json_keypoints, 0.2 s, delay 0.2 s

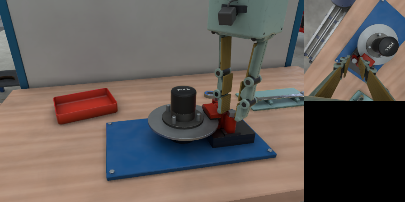R 609 -560 109, 0 0 -100, 87 50 0, 34. Camera 144 -305 372, 89 -14 -44, -16 -99 -3
{"arm": {"points": [608.9, -559.9, 228.9, 586.0, -573.4, 108.8, 632.5, -546.7, 108.9]}}

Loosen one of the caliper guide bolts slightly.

{"arm": {"points": [608.9, -560.0, 229.1, 600.6, -565.1, 109.0, 618.0, -555.1, 109.1]}}
